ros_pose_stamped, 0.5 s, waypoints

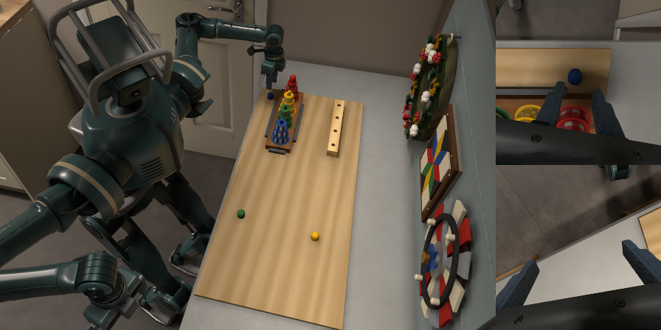R 291 -389 240, 0 0 -100, 0 100 0, 110. L 151 613 85, -1 0 -100, -3 100 0, 36. Base. Camera 660 -532 1121, -30 56 -78, 88 48 0
right_pose: {position: {x: 0.2912, y: -0.3892, z: 0.2397}, orientation: {x: 0.000, y: 1.000, z: 0.000, w: 0.000}}
right_gripper: {position: 0.1100}
left_pose: {position: {x: 0.1507, y: 0.6130, z: 0.0852}, orientation: {x: 0.017, y: -1.000, z: 0.000, w: 0.003}}
left_gripper: {position: 0.0361}
base: {forward: 0.0000, left: 0.0000, turn_left: 0.000}

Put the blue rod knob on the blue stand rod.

right_pose: {position: {x: 0.2912, y: -0.3893, z: 0.2397}, orientation: {x: 0.000, y: 1.000, z: 0.000, w: 0.000}}
left_pose: {position: {x: 0.1523, y: 0.6078, z: 0.0281}, orientation: {x: 0.021, y: -1.000, z: 0.000, w: 0.003}}
